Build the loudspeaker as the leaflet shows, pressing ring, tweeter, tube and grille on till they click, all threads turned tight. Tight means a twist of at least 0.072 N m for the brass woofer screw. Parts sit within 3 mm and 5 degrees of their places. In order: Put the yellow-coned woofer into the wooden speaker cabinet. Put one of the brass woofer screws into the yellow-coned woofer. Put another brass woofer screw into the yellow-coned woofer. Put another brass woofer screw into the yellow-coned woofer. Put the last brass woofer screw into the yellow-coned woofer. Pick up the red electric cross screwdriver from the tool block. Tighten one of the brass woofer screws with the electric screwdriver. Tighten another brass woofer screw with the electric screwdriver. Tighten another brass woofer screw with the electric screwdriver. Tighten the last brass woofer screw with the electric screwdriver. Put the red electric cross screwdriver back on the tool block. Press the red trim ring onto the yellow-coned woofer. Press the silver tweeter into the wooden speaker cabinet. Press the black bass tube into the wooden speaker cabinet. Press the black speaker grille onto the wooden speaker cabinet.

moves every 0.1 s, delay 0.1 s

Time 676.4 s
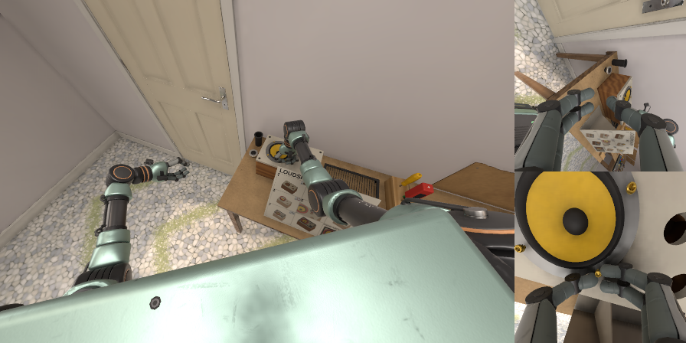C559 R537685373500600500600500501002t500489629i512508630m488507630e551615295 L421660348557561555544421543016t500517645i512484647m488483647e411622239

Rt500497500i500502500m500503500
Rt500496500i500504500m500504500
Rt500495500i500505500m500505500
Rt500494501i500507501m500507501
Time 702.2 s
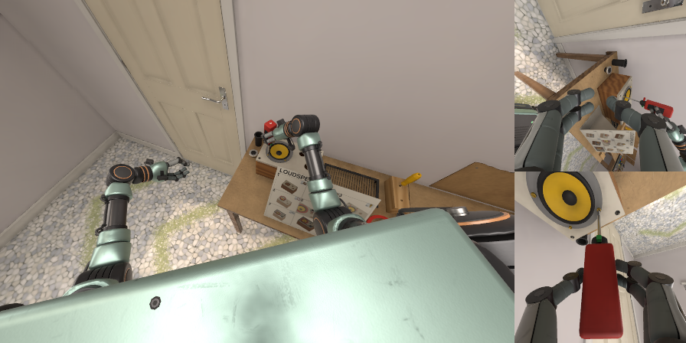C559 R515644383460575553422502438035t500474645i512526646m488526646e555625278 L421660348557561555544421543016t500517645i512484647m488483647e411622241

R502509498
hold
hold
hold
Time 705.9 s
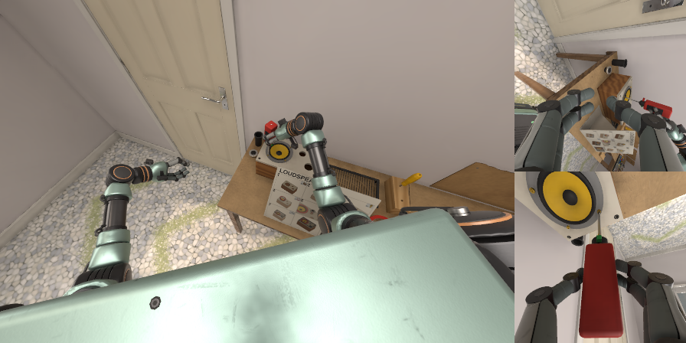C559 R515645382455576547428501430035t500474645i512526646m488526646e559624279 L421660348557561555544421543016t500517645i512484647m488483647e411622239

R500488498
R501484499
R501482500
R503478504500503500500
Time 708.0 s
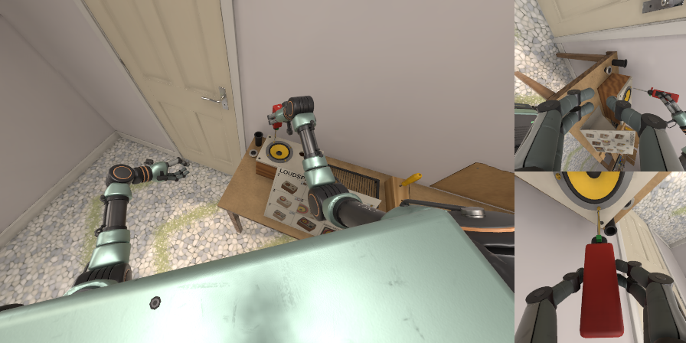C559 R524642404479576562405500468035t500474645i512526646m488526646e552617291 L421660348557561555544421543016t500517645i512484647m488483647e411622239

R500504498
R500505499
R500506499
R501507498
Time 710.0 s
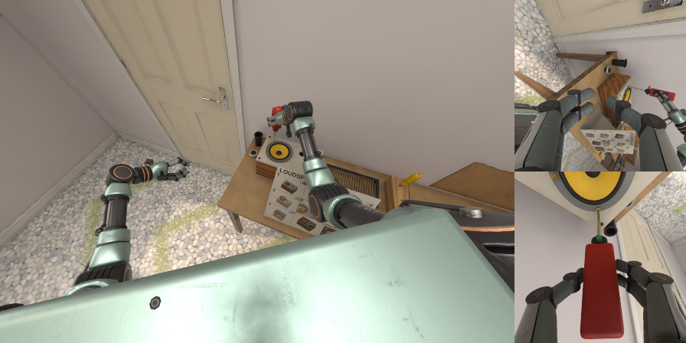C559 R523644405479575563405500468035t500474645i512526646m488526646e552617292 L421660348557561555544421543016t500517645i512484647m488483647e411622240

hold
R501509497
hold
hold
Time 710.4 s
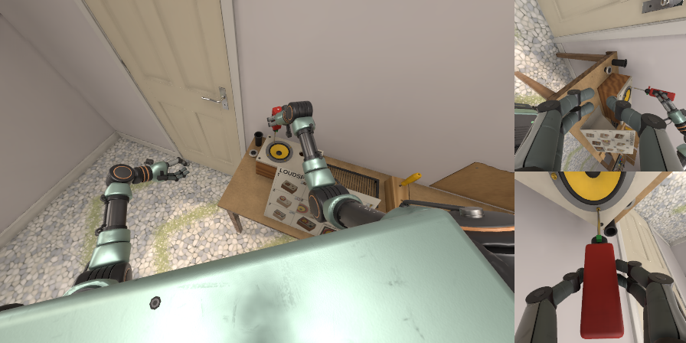C559 R523644405479575563405500468035t500474645i512526646m488526646e552617292 L421660348557561555544421543016t500517645i512484647m488483647e411622240

R502509498
hold
hold
R501509498
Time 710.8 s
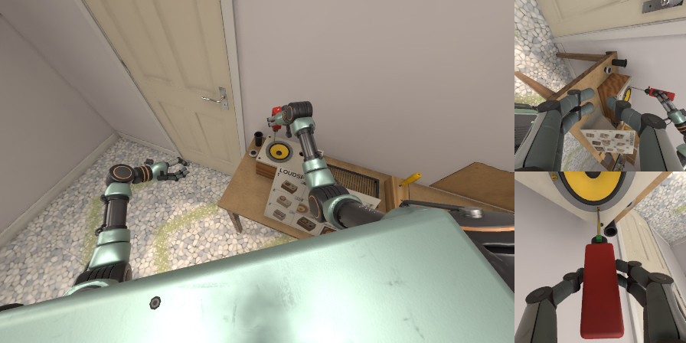C559 R523645405479575563405500468035t500474645i512526646m488526646e552617292 L421660348557561555544421543016t500517645i512484647m488483647e411622240

hold
hold
R502509498
hold
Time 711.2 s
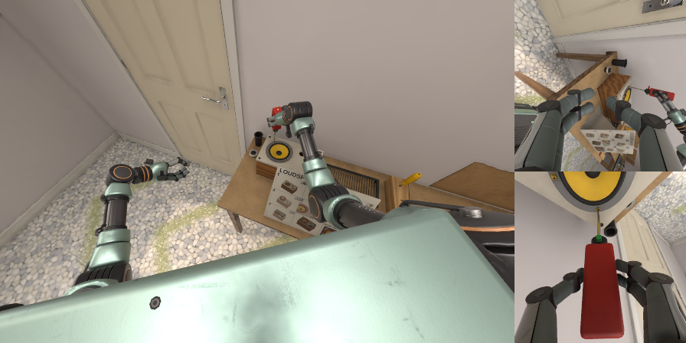C559 R523645405479575563405500468035t500474645i512526646m488526646e552617292 L421660348557561555544421543016t500517645i512484647m488483647e411622240

R502509497
hold
hold
hold
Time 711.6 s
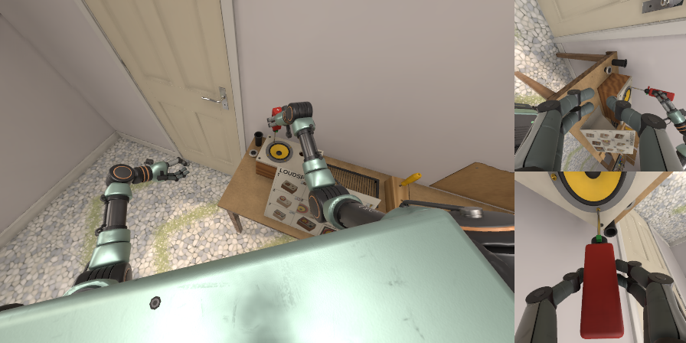C559 R523645405479575563405500468035t500474645i512526646m488526646e552618292 L421660348557561555544421543016t500517645i512484647m488483647e411622240

hold
hold
hold
hold
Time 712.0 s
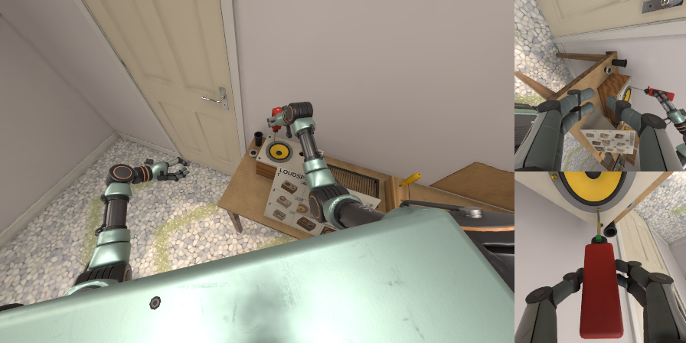C559 R523645405478575563406500467035t500474645i512526646m488526646e552618292 L421660348557561555544421543016t500517645i512484647m488483647e411622240

hold
R501506498
R501503498
R501501498
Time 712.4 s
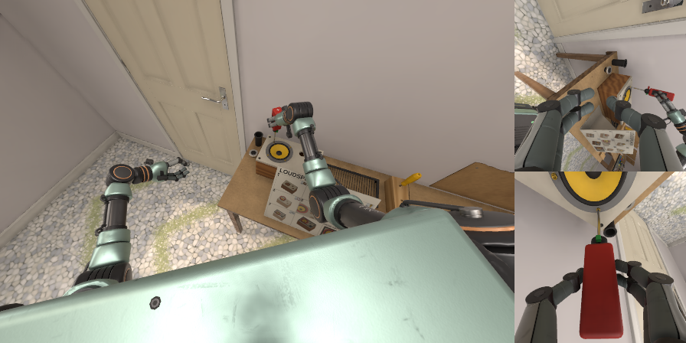C559 R523645404478575563406500467035t500474645i512526645m488526646e552617292 L421660348557561555544421543016t500517645i512484647m488483647e411622240

R502499498
R502499498499499500500
R502498498500497500500
R502498498500496500500
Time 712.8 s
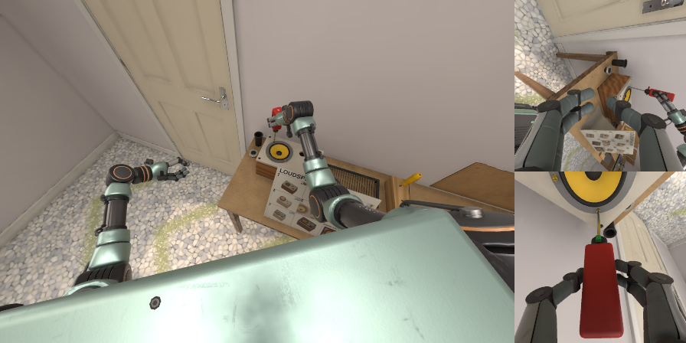C559 R524645404477576561406500465035t500474645i512526646m488526646e553617291 L421660348557561554544421543016t500517645i512484647m488483647e411622239

R502498499500495500500
R501498499
hold
hold
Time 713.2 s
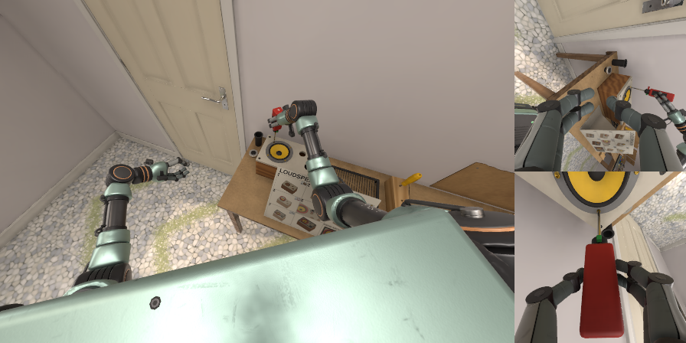C559 R524645404474576560408500460035t500474645i512526646m488526646e554617292 L421660348557561555544421543016t500517645i512484647m488483647e411622239

hold
R501492498
R501486498
R501480499
R501478497
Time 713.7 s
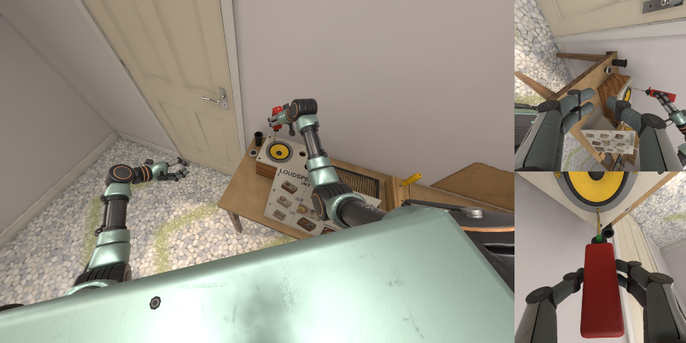C559 R524642403474576560408500460035t500474645i512526646m488526646e554616293 L421660347557561555544421543016t500517645i512484647m488483647e411622239

R506478485
R512481471500501500500
R518489457499504500500
R522495449499507500500
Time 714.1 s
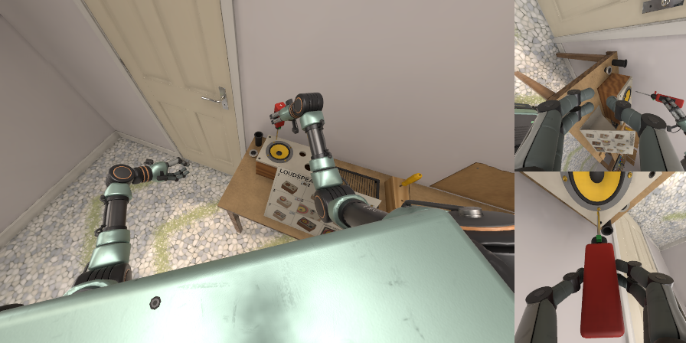C559 R528634393476576560407500462035t500474645i512526646m488526646e559620286 L421660347557561554544421543016t500517645i512484647m488483647e411622239

R522501448499506500500
R519503452500504500500
R514508466
R508512481
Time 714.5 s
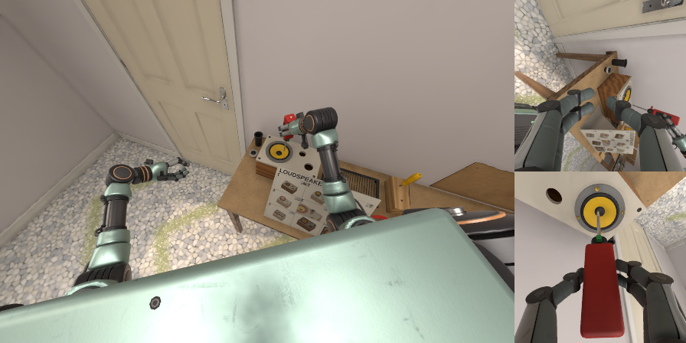C559 R536635375480576561405500468035t500474645i512526646m488526646e568626271 L421660348557561555544421543016t500517645i512484647m488483647e411622240

R503509492
R501503497
hold
hold
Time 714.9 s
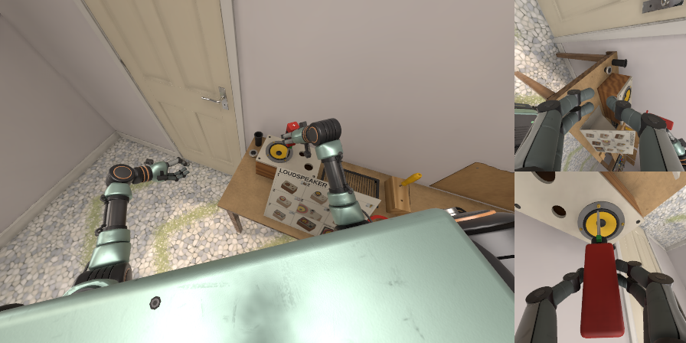C559 R537638373480577561405500468035t500474645i512526646m488526646e569627268 L421660348557561554544421543016t500517645i512484647m488483647e411622239

hold
hold
R500503498
R500508498501500501500
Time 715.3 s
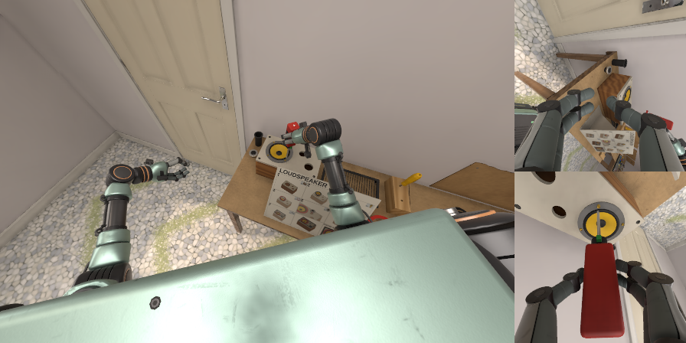C559 R537639373480577561405500468035t500474645i512526646m488526646e569627268 L421660348557561555544421543016t500517645i512484647m488483647e411622239

R500509498
R500506498501500500500
R500504499
R500504499
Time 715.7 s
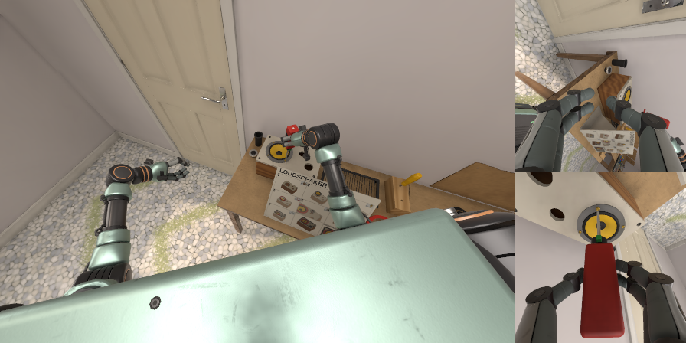C559 R537643373479576562405500468035t500474645i512526646m488526646e569627265 L421660348557561555544421543016t500517645i512484647m488483647e411622239

R500505499
R500505498
R501507498
R501509498
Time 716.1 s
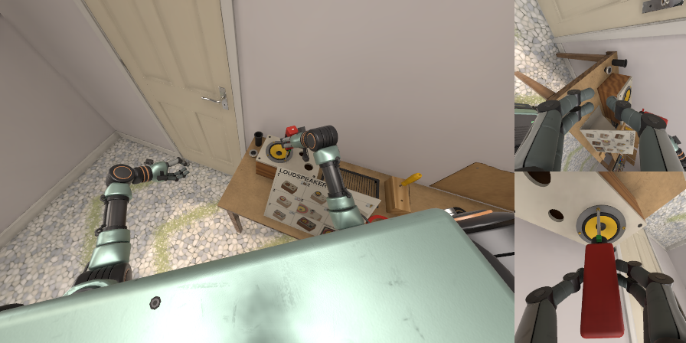C559 R536644374479575563405500468035t500474645i512526646m488526646e569627265 L421660348557561555544421543016t500517645i512484647m488483647e411622240

R501510498
hold
hold
hold
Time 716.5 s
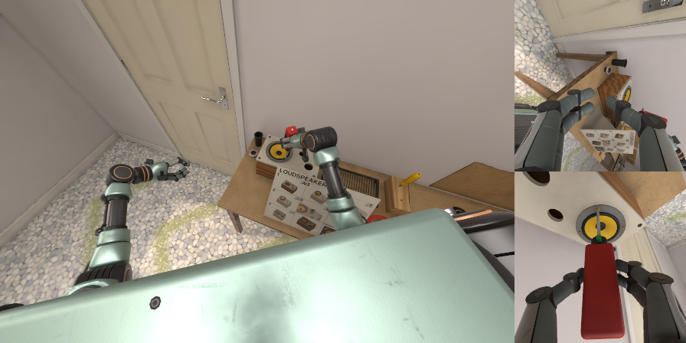C559 R536644374479575563405500468035t500474645i512526646m488526646e569628266 L421660348557561555544421543016t500517645i512484647m488483647e411622241

hold
R502510498
hold
hold
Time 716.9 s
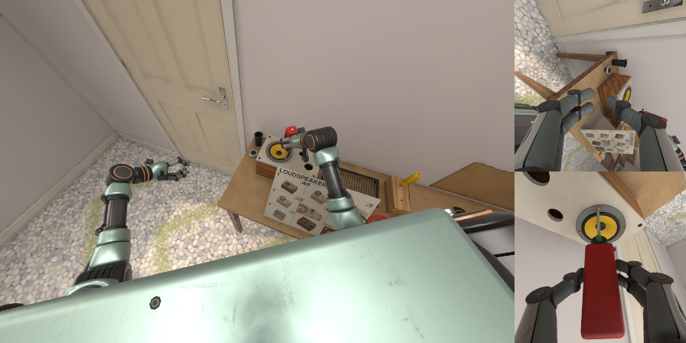C559 R536644374479575563405500468035t500474645i512526646m488526646e569628265 L421660348557561555544421543016t500517645i512484647m488483647e411622241

hold
hold
hold
hold
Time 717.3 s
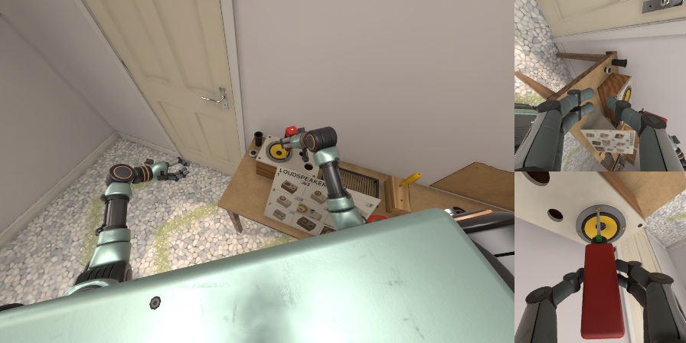C559 R536644374479575563405500468035t500474645i512526646m488526646e569628265 L421660348557561555544421543016t500517645i512484647m488483647e411622241

R502509498
hold
R502509498
hold
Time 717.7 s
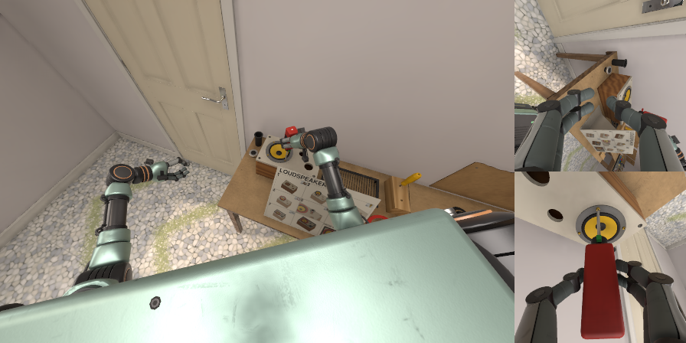C559 R536644374479575563405500468035t500474645i512526646m488526646e569628265 L421660348557561555544421543016t500517645i512484647m488483647e411622241

R502509498
hold
R502509498
hold
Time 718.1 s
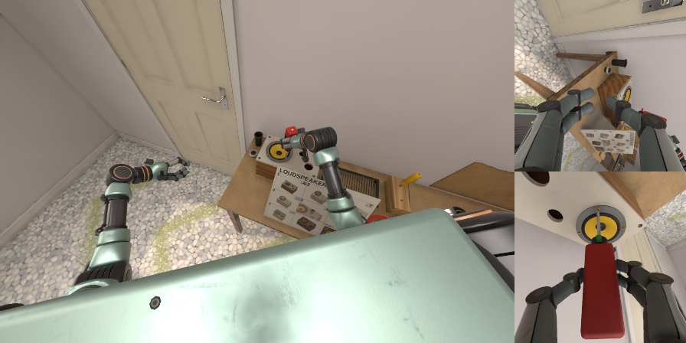C559 R536645374479575563405500468035t500474645i512526646m488526646e569628265 L421660348557561555544421543016t500517645i512484647m488483647e411622241

hold
R501509498
hold
R502509498
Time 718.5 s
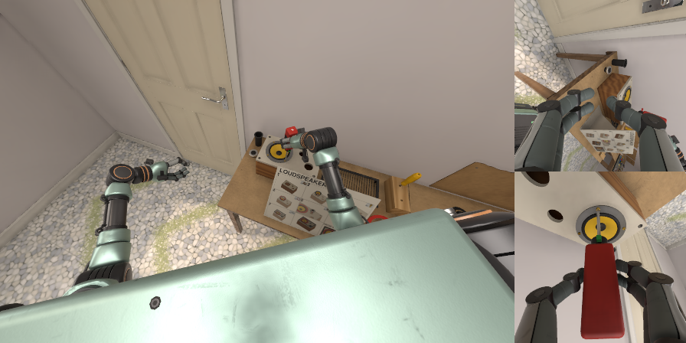C559 R536645374479575563405500468035t500474645i512526646m488526646e569628265 L421660348557561555544421543016t500517645i512484647m488483647e411622241

hold
hold
hold
hold
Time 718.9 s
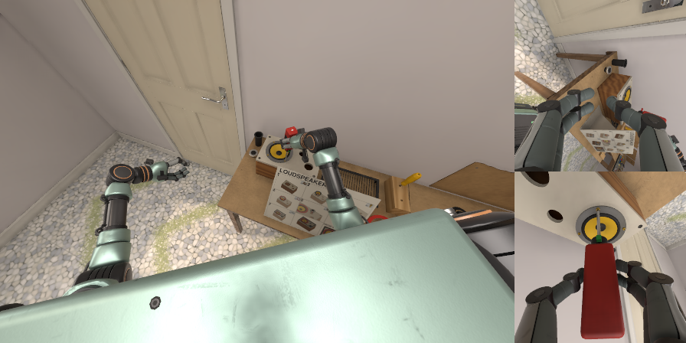C559 R536645374479575563405500468035t500474645i512526646m488526646e569628265 L421660348557561555544421543016t500517645i512484647m488483647e411622241

R502509498
hold
hold
hold
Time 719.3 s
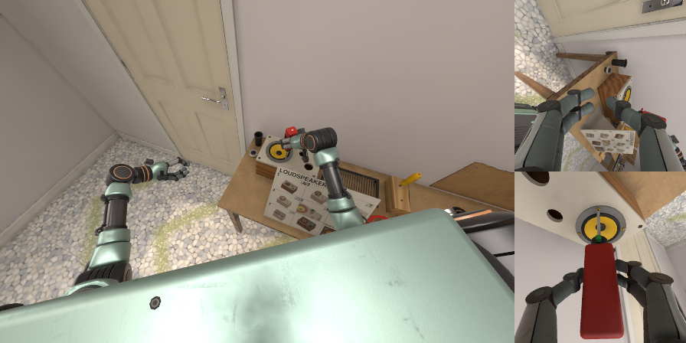C559 R536645374478575563406500467035t500474645i512526646m488526646e570628265 L421660348557561555544421543016t500517645i512484647m488483647e411622241

hold
Rt500538480i500473491
hold
hold
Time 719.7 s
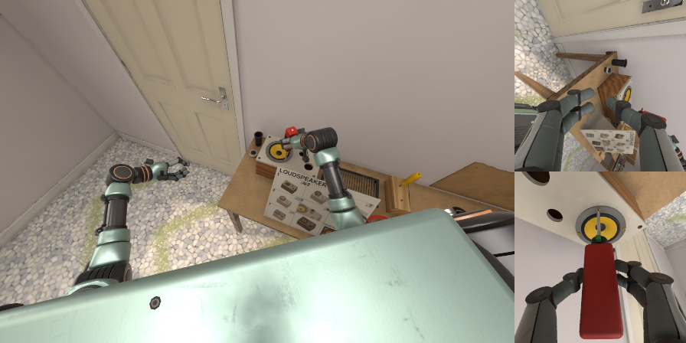C559 R536645374478575563406501467035t500474645i512526645m488526646e570628265 L421660348557561555544421543016t500517645i512484647m488483647e411622241

R501506498
R501504498
R501502498
R502500498
